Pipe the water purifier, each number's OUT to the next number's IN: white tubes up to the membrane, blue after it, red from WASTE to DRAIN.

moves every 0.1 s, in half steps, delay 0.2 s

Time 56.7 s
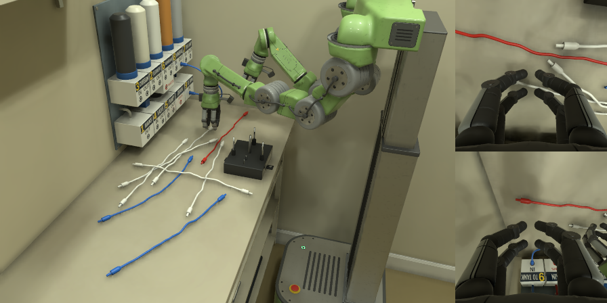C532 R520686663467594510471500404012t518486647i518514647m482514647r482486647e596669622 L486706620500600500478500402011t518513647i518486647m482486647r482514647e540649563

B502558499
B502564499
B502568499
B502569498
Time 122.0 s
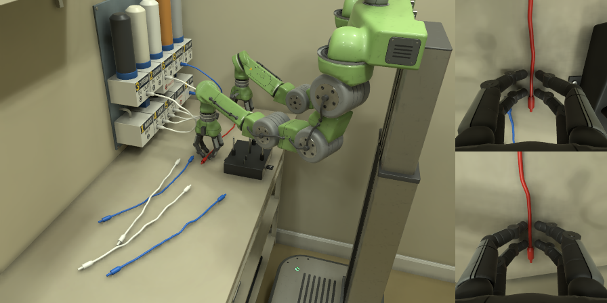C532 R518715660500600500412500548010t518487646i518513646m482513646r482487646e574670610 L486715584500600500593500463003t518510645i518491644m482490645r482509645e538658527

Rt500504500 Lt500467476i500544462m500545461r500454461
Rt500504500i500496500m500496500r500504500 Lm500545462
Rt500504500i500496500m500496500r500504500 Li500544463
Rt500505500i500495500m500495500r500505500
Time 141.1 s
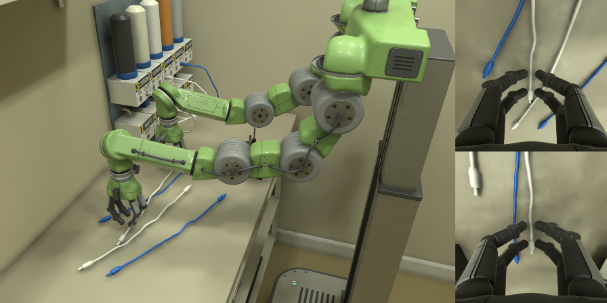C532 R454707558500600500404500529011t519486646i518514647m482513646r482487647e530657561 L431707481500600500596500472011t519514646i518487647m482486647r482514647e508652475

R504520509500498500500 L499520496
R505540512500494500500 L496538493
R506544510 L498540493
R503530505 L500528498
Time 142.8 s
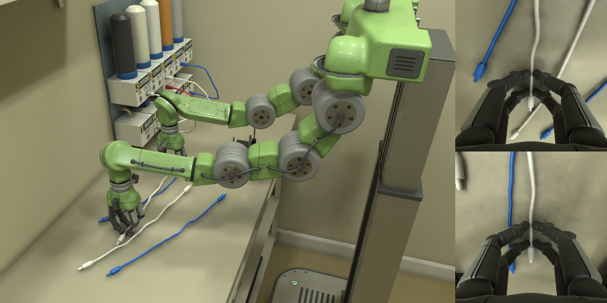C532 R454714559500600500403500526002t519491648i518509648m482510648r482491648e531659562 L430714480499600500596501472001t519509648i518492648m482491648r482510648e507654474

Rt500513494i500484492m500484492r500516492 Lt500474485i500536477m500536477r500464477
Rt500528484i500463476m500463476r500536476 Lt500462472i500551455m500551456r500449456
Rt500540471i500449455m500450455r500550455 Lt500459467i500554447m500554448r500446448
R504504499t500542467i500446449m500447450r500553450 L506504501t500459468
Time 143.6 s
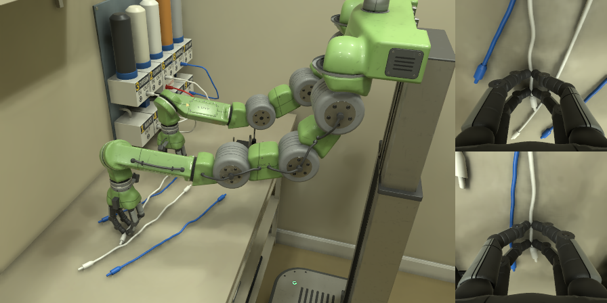C532 R455711559501600503403500523000t519492648i518508648m482508648r482493647e532659561 L430712481499600499595500468000t519507647i518492648m482493648r482509648e508654475

R563420487524474496500 L523458555490538506500
R556438492519478497500 L520472552493530504500
R551450494519480497500 L516482552493526502500
R554444499519478497500 L518484560493530504500
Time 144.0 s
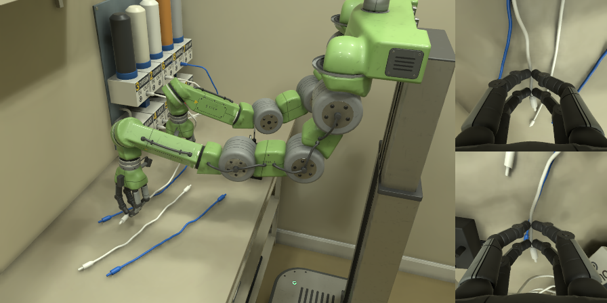C532 R467695557500598519400499505000t519492648i518508648m482508648r482493647e538660556 L434703491494600493584501445000t519507647i518492648m482493648r482509648e513652481

R561430505523472498500 L522484576492536506500
R562420516525468498500 L529482588492540508500
R549414533523464498500 L531484599491544510500
R532414552521460499500e522472504 L531488605493546513500e529500540
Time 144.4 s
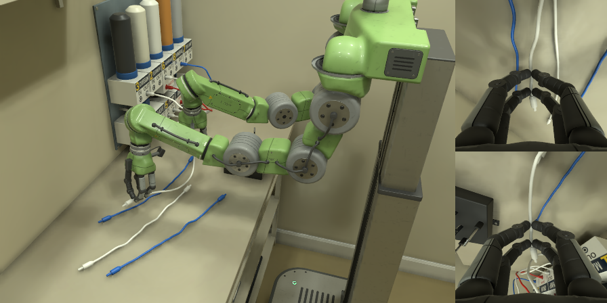C532 R476684558497595532401500489000t519492648i518508648m482508648r482493647e547653554 L437700504489599490570500429000t519507647i518492648m482493648r482509648e516652486

R513416571518456501500 L529494606493546513500
R501424585514454502500 L525496605495544513500
R494438596510452502500 L525500603497544512500
R491454601507450504500 L525500605497544514500
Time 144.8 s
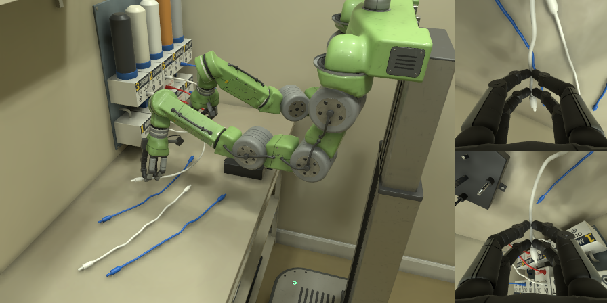C532 R481665572483589542410503457000t519492648i518508648m482508648r482493647e557648557 L443698528475596490540500408000t519507647i518493648m482493648r482509648e524653496

R486470604505450505500 L525504605498544514500
R479484600503450505500 L523508605498542516500
R470496593501452504500 L521512602500542516500
R464508586499452504500 L517518603500542516500
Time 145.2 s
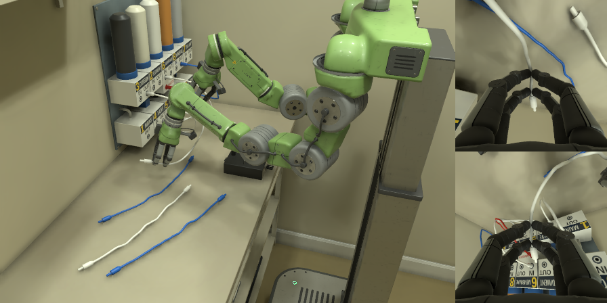C532 R477658593466587535431502427000t519492648i518508648m482508648r482493647e558652567 L447699550464593497510500400000t519507647i518493648m482493648r482509648e528656504

R459516572499454504500 L512526600502540515500
R457518555499456504500 L507530593504538516500
R461516540498464501500 L503528577505532514500
R471512524498474501500 L502522556504522509500
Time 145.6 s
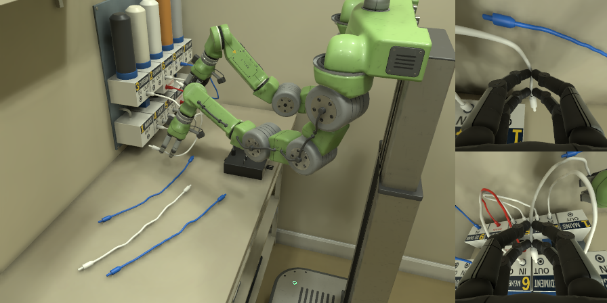C532 R468661609455587521459501409000t519492648i518508648m482508648r482493647e554654578 L450704572455589509481500402000t519507647i518493648m482493648r482509648e531658511

L501510527
R499500498
L500496494502502500500
hold
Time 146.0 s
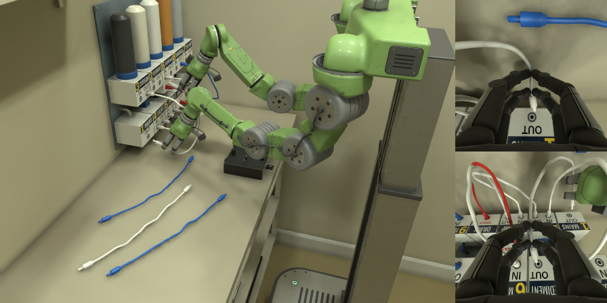C532 R464663613452587514470499405000t519492648i518508648m482508648r482493647e552654581 L450707580452587514471500404000t519507647i518493648m482493648r482509648e531658513

hold
L500500498
hold
R499500496 L501500496
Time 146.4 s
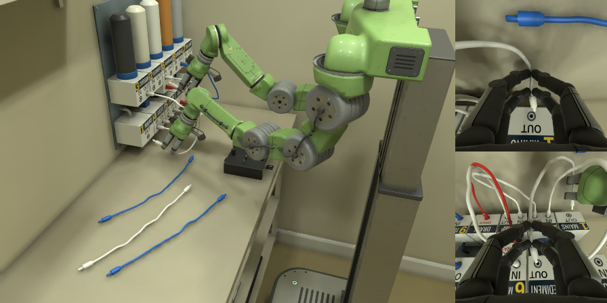C532 R464663612452587514470499405000t519492648i518508648m482508648r482493647e552654581 L450707580452587515470500405000t519507647i518493648m482493648r482509648e531658513

R498500493 L500500494
Re519470490
hold
Re520470493
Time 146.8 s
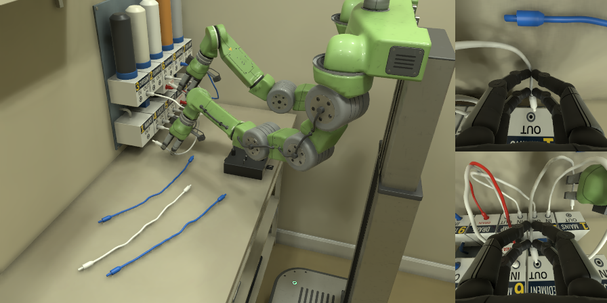C532 R463663612452587514470499405000t519492648i518508648m482508648r482493647e552654581 L449707580452587515470500405000t519507647i518493648m482493648r482509648e531658513

hold
L497496503
L484490514
L474484522
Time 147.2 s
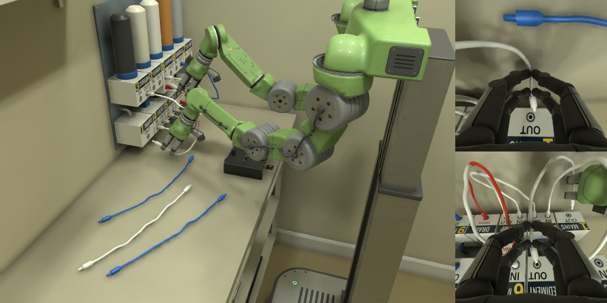C532 R463664612452587514470499405000t519492648i518508648m482508648r482493647e553653581 L449707580452587515470500404000t519507647i518493648m482493648r482509648e531658513

L476484514
L485486502
L493484494
L498476491
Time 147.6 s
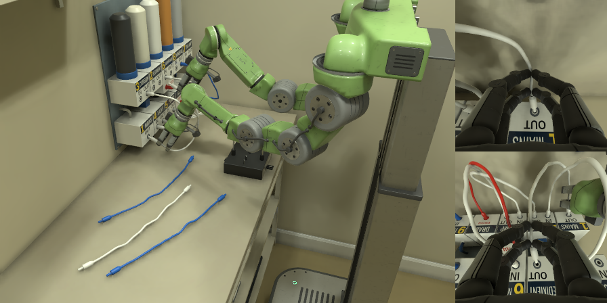C532 R463664612452587514470499405000t519492648i518508648m482508648r482493647e553653581 L444705583453587515470500404000t519507647i518493648m482493648r482509648e527654516

L496470491
L489468493
L480470497
L473474499
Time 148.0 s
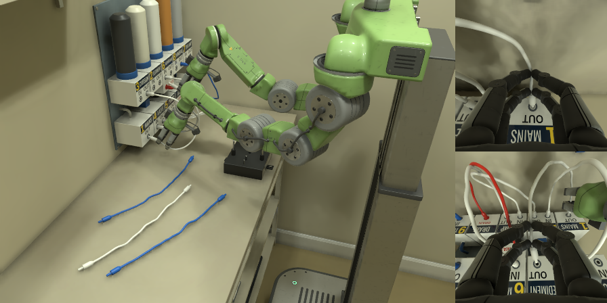C532 R463663612452587514470499405000t519492648i518508648m482508648r482493647e553653581 L445701582453587515470500405000t519507647i518493648m482493648r482509648e526653516

L468480502
L469484500
L473486501
hold
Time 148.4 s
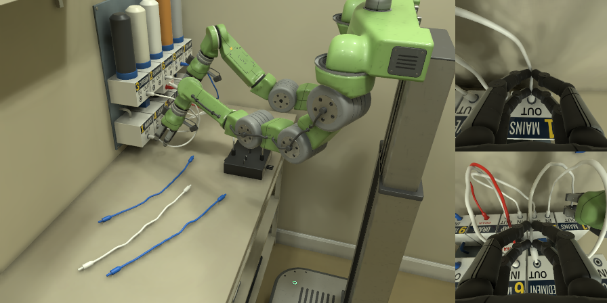C532 R464663612452587515470499405000t519492648i518508648m482508648r482493647e553653581 L443699582454588514470500404000t519507647i518493648m482493648r482509648e524650517

hold
L482490499
L484492498
L499496498m500552449
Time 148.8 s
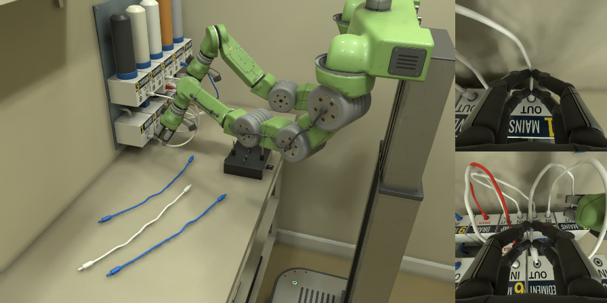C532 R463663612452587514470499405000t519492648i518508648m482508648r482493647e552653581 L442699582454588515470500404000t519507647i518493648m482493648r482509648e523650517

L512498495
L510498494
hold
L505498497
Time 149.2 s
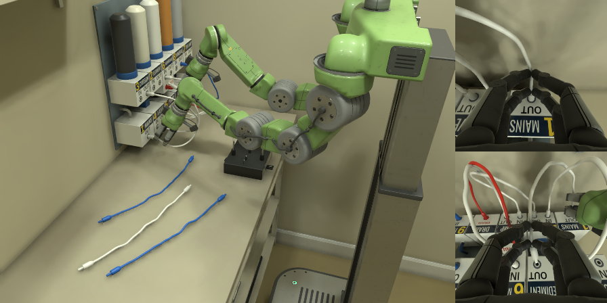C532 R463664612452587514470499405000t519492648i518508648m482508648r482493647e552653581 L443699582453587515470500405000t519507647i518493648m482493648r482509648e525652516

hold
hold
hold
hold
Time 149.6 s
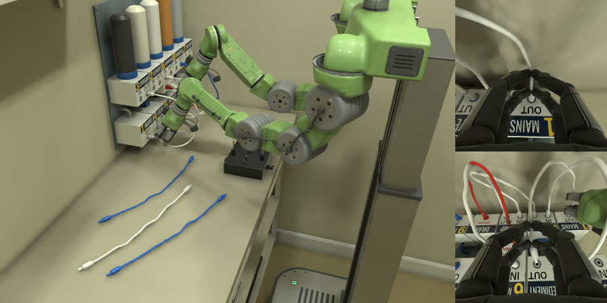C532 R463664612452587514470499405000t519492648i518508648m482508648r482493647e553653581 L443699582453587515470500405000t519507647i518493648m482493648r482509648e526652516

Lt499461470i500552451m500551452r500448452
Lt499472481i500540469m500539470r500460470
Lt500493494i500513491m500512491r500486491
Lt500506499i500495498m500495498r500504498
Lt499507500i500493499m500493499r500505499
Lt499507501i500493500m500493500
Lt500503501i500494501m500496501r500503500
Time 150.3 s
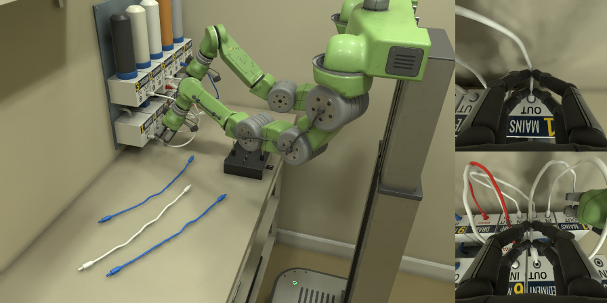C532 R463664612452587514470499405000t519492648i518508648m482508648r482493647e553653581 L443699582453587515470500405001t519508646i518492646m482492647r482510647e526652516

Li500498500m500499500r500501500
R504498493 L505490497t500499500i500501500
R511500480500498500500 L518468492m500501500r500499500
R517500467 L532446481500496500500
